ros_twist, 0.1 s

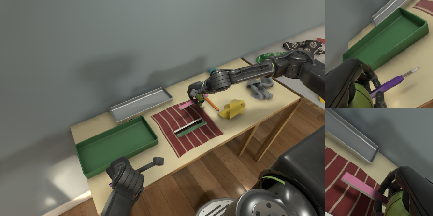R 532 -41 864, 0 0 -100, 100 -1 0, 4, tips 17 33 106, 18 60 108, 6 45 64, -10 42 58, -21 41 52. L 374 366 833, -1 0 -100, -100 -3 1, 1, tips 18 -34 106, 19 -57 108, 6 -44 65, -10 -42 57, -22 -41 52. Base. Camera 53 390 1515, 59 -32 -74, -50 -87 -2

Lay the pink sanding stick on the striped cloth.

right_twist: {linear: {x: -0.120, y: 0.094, z: -0.009}, angular: {x: 0.00, y: 0.00, z: 0.00}}
right_gripper: {position: 0.000}
right_thumb: {thumb_x: 0.000, thumb_y: 0.000, thumb_z: 0.000}
right_index: {index_x: 0.000, index_y: 0.000, index_z: 0.000}
right_middle: {middle_x: 0.000, middle_y: 0.000, middle_z: 0.000}
right_ring: {ring_x: 0.000, ring_y: 0.000, ring_z: 0.000}
right_little: {little_x: 0.000, little_y: 0.000, little_z: 0.000}
left_twist: {linear: {x: 0.000, y: 0.000, z: 0.000}, angular: {x: 0.00, y: 0.00, z: 0.00}}
left_gripper: {position: 0.000}
left_thumb: {thumb_x: 0.000, thumb_y: 0.000, thumb_z: 0.000}
left_index: {index_x: 0.000, index_y: 0.000, index_z: 0.000}
left_middle: {middle_x: 0.000, middle_y: 0.000, middle_z: 0.000}
left_ring: {ring_x: 0.000, ring_y: 0.000, ring_z: 0.000}
left_little: {little_x: 0.000, little_y: 0.000, little_z: 0.000}
cmd_vel: {linear: {x: 0.000, y: 0.000}, angular: {z: 0.00}}
